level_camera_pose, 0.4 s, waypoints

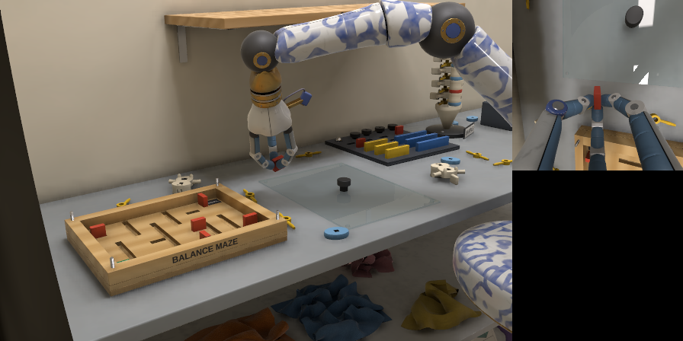R 27 344 1095, 9 93 35, 4 34 -94, 6, tips 0 -12 146, 10 6 146, -8 4 146. Base. Camera 433, -1 32 95, 100 3 0
R507586524509593535504534406006t500500500i500500500m500500500 B500500500

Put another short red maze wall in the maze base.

R507586523509593535504534406000t501511494i488489492m508495495 B500574499
